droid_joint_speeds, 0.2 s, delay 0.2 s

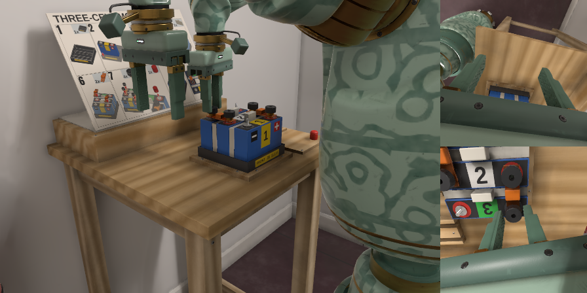R joints 109 2 -107 89 -103 87 48, 432 47 131, 0 0 -100, -18 98 0, 30. L joints 130 61 -121 133 130 -95 5, 355 255 183, -1 0 -100, 100 0 -1, 80. Torso joints 337. Base. Camera -107 615 336, 63 -69 -36, -74 -67 -2

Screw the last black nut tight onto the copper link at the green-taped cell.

[0.07, -0.02, -0.07, 0.00, 0.11, -0.08, -1.91, 0.73, 0.00, 0.00, 0.00, 0.00, 0.00, 0.00, 0.00, 0.27, 0.000, 0.000, 0.000, 0.00]
